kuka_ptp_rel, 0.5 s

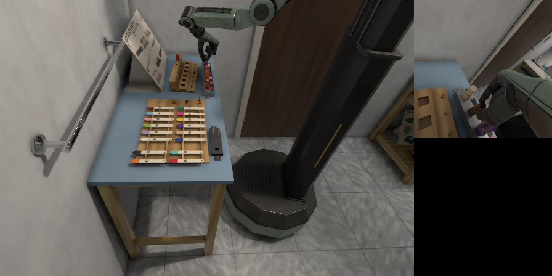R joints 16 24 57 -33 -98 118, 522 -256 858, 1 -1 -100, -69 -72 0, 4, tips 16 40 148, 22 72 150, 8 54 76, -14 52 67. Torso joints 816. Base. Camera 328 937 1415, 9 -71 -69, -98 -18 6

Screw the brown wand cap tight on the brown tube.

PTP_REL {A1 1.31, A2 5.43, A3 -9.16, A4 4.40, A5 -2.57, A6 12.05}
GRIP(0.0)
SET_thumb({thumb_x 1.1, thumb_y -0.2, thumb_z -0.1})
